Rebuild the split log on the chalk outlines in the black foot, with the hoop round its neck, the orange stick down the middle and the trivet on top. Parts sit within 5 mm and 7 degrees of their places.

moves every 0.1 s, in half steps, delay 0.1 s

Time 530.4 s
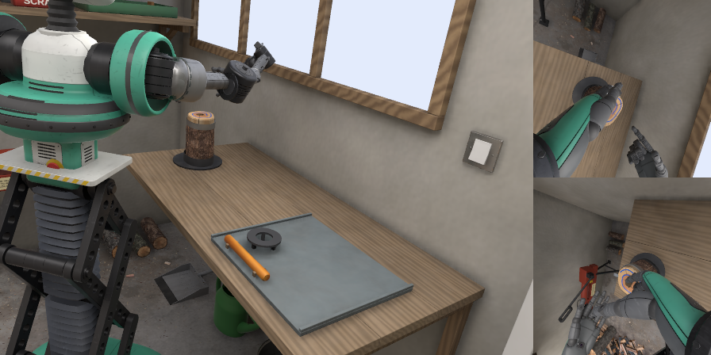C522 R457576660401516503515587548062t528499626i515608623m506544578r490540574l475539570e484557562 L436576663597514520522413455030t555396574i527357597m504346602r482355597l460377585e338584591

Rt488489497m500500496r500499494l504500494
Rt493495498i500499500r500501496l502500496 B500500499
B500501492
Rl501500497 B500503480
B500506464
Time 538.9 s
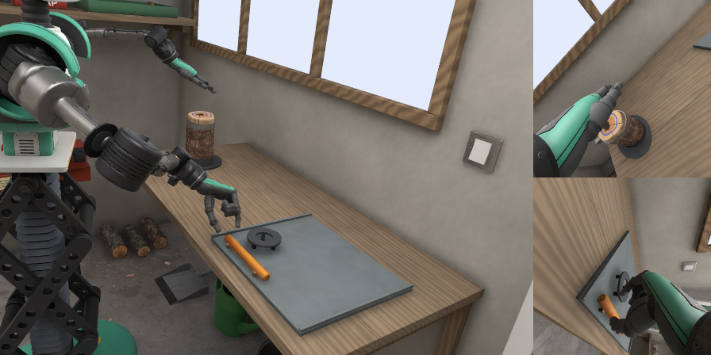C522 R488645511540570442582500557028t515517624i516576625m506544574r490540566l479539560e445579447 L438587631500600500408500460030t555396574i527357597m504346602r482355597l460377585e334545648

R501540506478500486500
R502534501
R500526500
R498512499
hold
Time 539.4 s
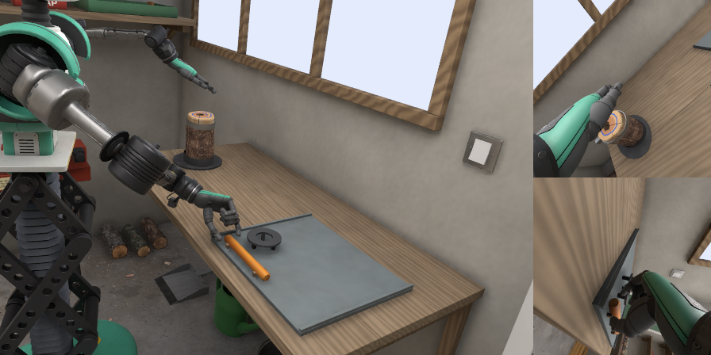C522 R488653512546558433582500557028t515517624i516576625m506544574r490540566l479539560e445584454 L438587631500600500408500460030t555396574i527357597m504346602r482355597l460377585e334545648

R500500500
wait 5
R500500500
hold
hold
R500502500
R500508500
R498512499
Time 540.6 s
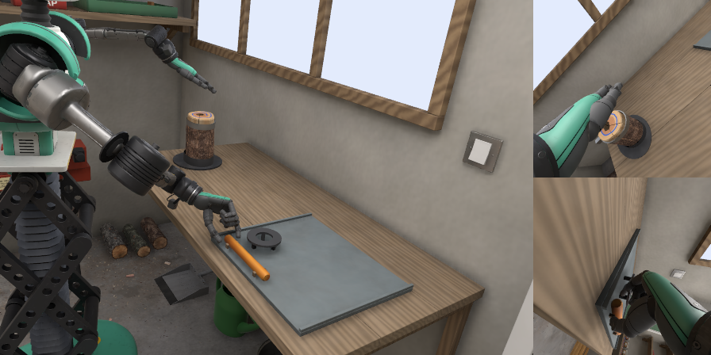C522 R488654512546558433582500557028t515517624i516576625m506544574r490540566l479539560e445584454 L438587631500600500408500460030t555396574i527357597m504346602r482355597l460377585e334545648

R498512499
R500512500
R500512500
R500498500i500501500
hold
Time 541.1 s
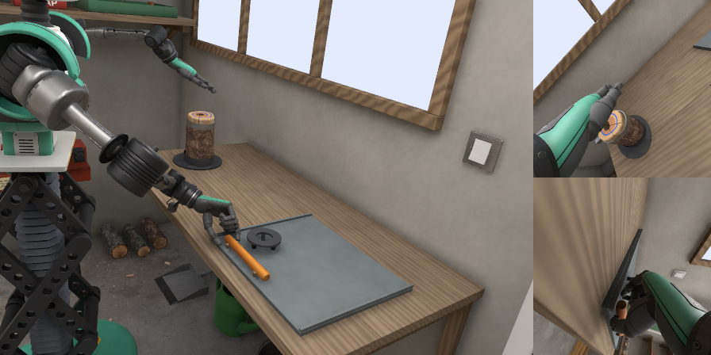C522 R488656512546558433582500557028t514517624i515576625m506544574r490540566l479539560e444585454 L437587631500600500408500460030t555396574i527357597m504346602r482355597l460377585e334545648

hold
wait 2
Rt500501500
hold
R498496499
R497492500501500498500t500502500i500499500
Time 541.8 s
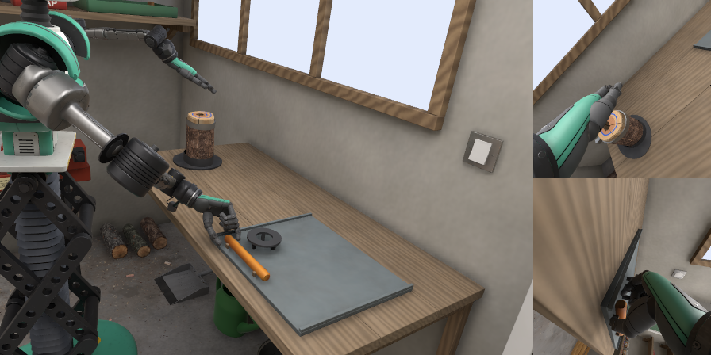C522 R488655512546558433582500557028t515517624i515577625m506544574r490540566l479539560e444585454 L437587631500600500408500460030t555396574i527357597m504346602r482355597l460377585e334545648

R499492502t500507500i500493500
Rt500511500i500489500
R500498500t500511500i500489500
Rt500510500i501489500
Rt500499500i500499500
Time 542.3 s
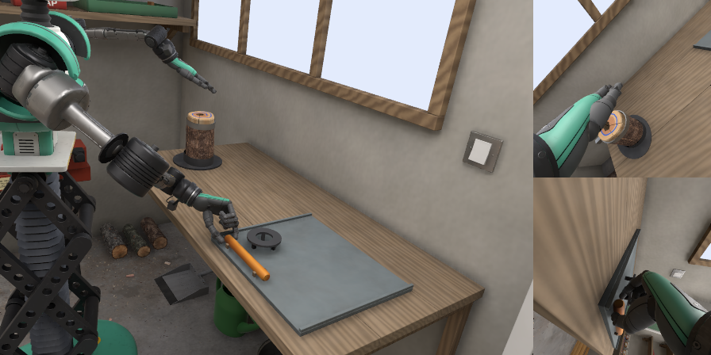C522 R488654512547558433582499557011t515528624i515566625m506543574r490540566l479539560e444585454 L438587631500600500408500460030t555396574i527357597m504346602r482355597l460377585e334545648

Rt500503499i500495499m500500499r500500499l500500499
Rt501509497i501490497m500500497r500500497l501500497
Rt501514496i502488496
Rm500500497r500500497l501501497
Rt501514496i502487496m500500497r500500497l501500497
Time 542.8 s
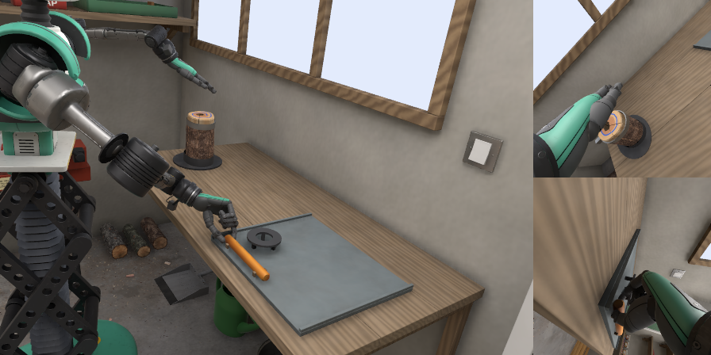C522 R488654512547558433582499557009t515530624i516563625m506544571r490540563l479539557e444585454 L438587631500600500408500460030t555396574i527357597m504346602r482355597l460377585e334545648

Rm500500497
Rm500500497r500500497l500500498
Rm500500497r500500497l500500498
R501494498502500501500
R502480497508500506500m500500497r499501497l500501498
R506460492518500513500
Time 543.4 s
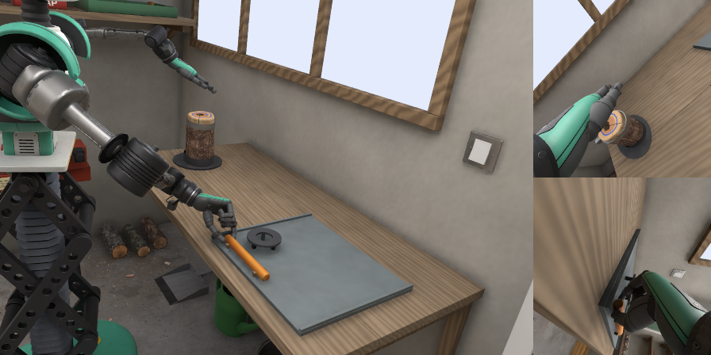C522 R488653512546559434582500557009t515530624i516563625m507544566r491540559l479539553e444584452 L438587631500600500408500460030t555396574i527357597m504346602r482355597l460377585e334545648

R512438484529500521500
R515420476537500527500m500501498r500501499l500501499
R520410470543500529500e481430401
R525408463545500530500e471426404
R530412455546500532500r500501499l500501499e460428409
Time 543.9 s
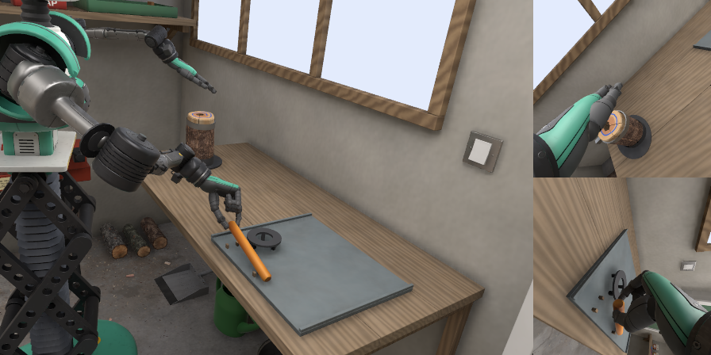C522 R492635507529586458582500557009t515530624i516563625m507545563r490542557l478541551e441569431 L438587630500600500408500460030t555396574i527357597m504346602r482355597l460377585e334545648

R535418449546500532500
R537424443546500532500
R542430436545502533500
R545436432545502533500
R551446428546500532500
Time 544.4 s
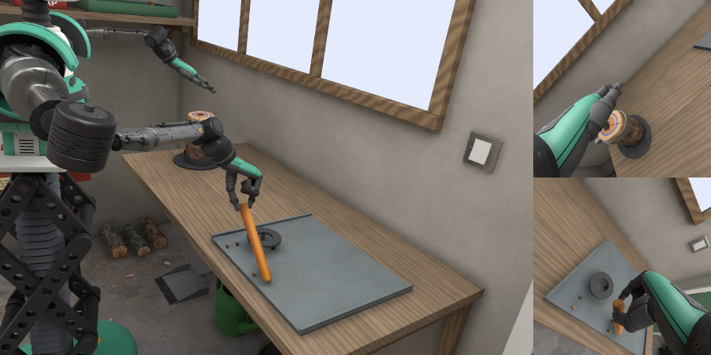C522 R499618495505599491582501557009t515530624i516563625m507545563r490542556l478542551e429556414 L438587631500600500408500460030t555396574i527357597m504346602r482355597l460377585e334545648

R553454425546500532500
R554464420546502532500
R555474419546502532500
R551478424545500530500
R547474433540500527500
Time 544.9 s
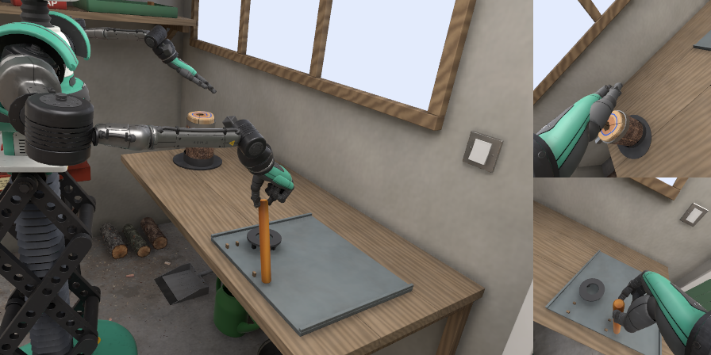C522 R512608477479593530582501557009t515530624i516563625m507545563r490542556l478542551e428556413 L438587630500600500408500460030t555396574i527357597m504346602r482355597l460377585e334545648

R534464453533500519500
R519448484521502513500
R506440522510504507500
R497438558503506502500
R491442583502508501500e501480498
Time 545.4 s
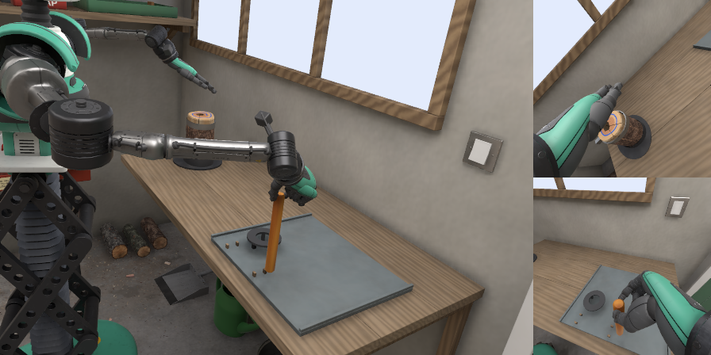C522 R518597473468582548583500555009t515530624i516563625m507545563r490542556l478542551e432556417 L438587630500600500408500460030t555396574i527357597m504346602r482355597l460377585e334545648

R490444597500510500500
R490448602500510500500
R488448603501510498500
R490448602501510498500
R490448602501510498500
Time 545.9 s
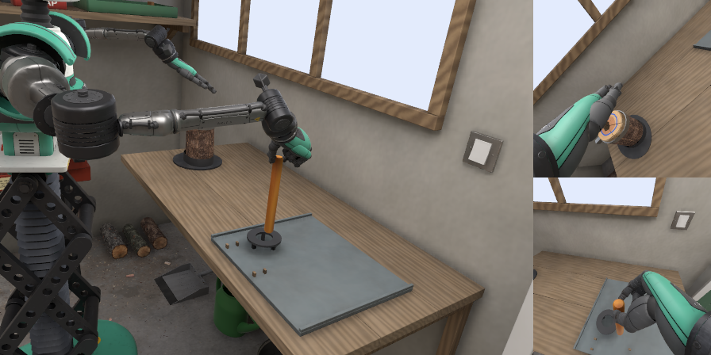C522 R515582500472582551588500548009t515530624i516563625m507545563r490542556l478542551e435553419 L438587631500600500408500460030t555396574i527357597m504346602r482355597l460377585e334545648

R488448603502510501500
R488448603502512501500t503513496r500501500e533480537
R490448602500512500500e532472538
R490446602501510498500
R488448600500510500500
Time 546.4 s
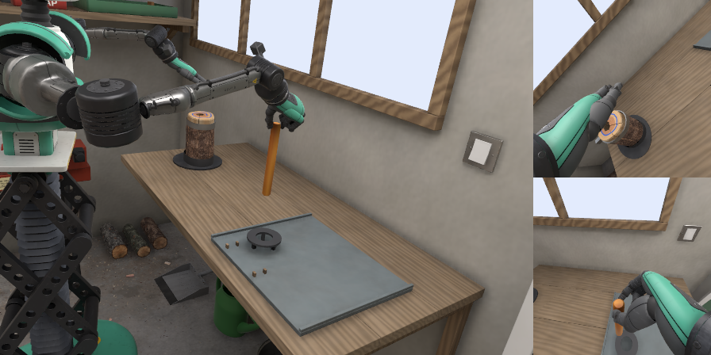C522 R513569526477582553592500540009t516530624i516563625m507545563r490543556l478542551e444548429 L438588631500600500408500460030t555396574i527357597m504346602r482355597l460377585e334545648

R488446603502510501500
R489448599500510500500
R489452596501510498500
R491458580501510498500
R493470560
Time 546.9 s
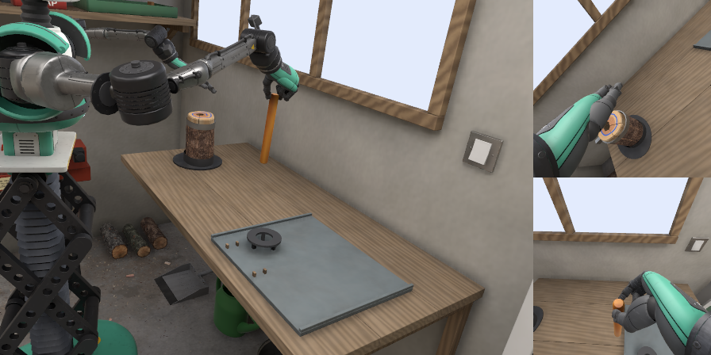C522 R510558549481582555595500533009t516530624i516563625m507545563r490543556l478542551e452542445 L438587631500600500408500460030t555396574i527357597m504346602r482355597l460377585e334545648

R497480535500504500500t500513497e507482528
hold
R499496502
hold
hold
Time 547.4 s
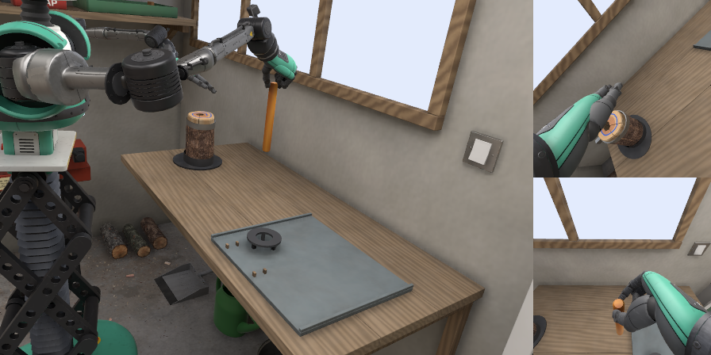C522 R509555555482582555595500530009t515530624i516563625m507545563r490543556l478542551e453539448 L438587631500600500408500460030t555396574i527357597m504346602r482355597l460377585e334544648

hold
B499505504
B497514510
B494526518
B492535525
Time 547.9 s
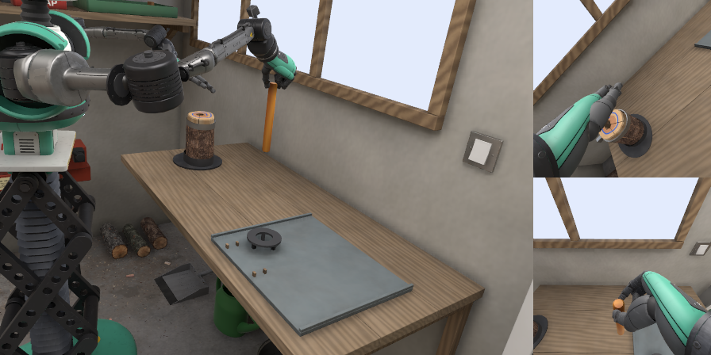C522 R508555559481581555595500532009t515530624i516563625m507545563r490543556l478542551e452539455 L435587633499600500409500459030t555396574i527357597m504346602r482355597l460377585e328545652

B490542530
B489544531
B489542530
B490537527
B493530522
